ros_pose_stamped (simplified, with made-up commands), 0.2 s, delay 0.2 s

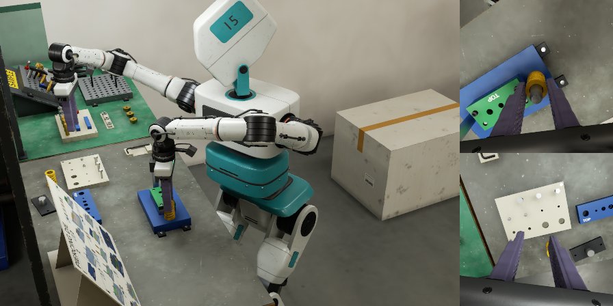R 401 -470 1059, 0 0 -100, 78 63 0, 40. L 408 -16 932, 0 0 -100, 78 62 0, 34. Base. Camera 1433 1108 1994, -66 -56 -51, -64 77 -2
right_pose: {position: {x: 0.4013, y: -0.4704, z: 1.0592}, orientation: {x: 0.430, y: 0.903, z: -0.002, w: 0.001}}
right_gripper: {position: 0.0401}
left_pose: {position: {x: 0.4085, y: -0.0158, z: 0.9325}, orientation: {x: 0.434, y: 0.901, z: 0.002, w: 0.001}}
left_gripper: {position: 0.0339}
base: {forward: 0.0000, left: 0.0000, turn_left: 0.000}

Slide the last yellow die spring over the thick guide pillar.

right_pose: {position: {x: 0.4085, y: -0.4727, z: 1.0522}, orientation: {x: 0.431, y: 0.903, z: -0.002, w: 0.000}}
right_gripper: {position: 0.0581}
left_pose: {position: {x: 0.4085, y: -0.0158, z: 0.9425}, orientation: {x: 0.434, y: 0.901, z: 0.002, w: 0.002}}
left_gripper: {position: 0.0442}
base: {forward: -0.0001, left: 0.0000, turn_left: 0.000}
